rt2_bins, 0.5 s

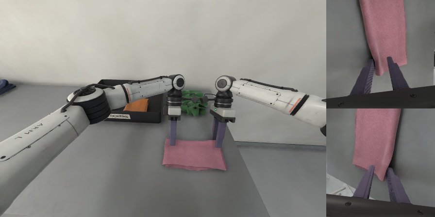R 431 -206 27, -50 -2 -87, 87 3 -50, 32. L 422 -8 27, -50 -2 -87, -87 -3 50, 33. Base. Head 6 43. Camera 153 8 474, 73 7 -68, 10 -100 0

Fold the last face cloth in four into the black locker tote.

0 140 129 146 129 121 129 186 140 129 146 129 122 128 189 128 128 128 128 128
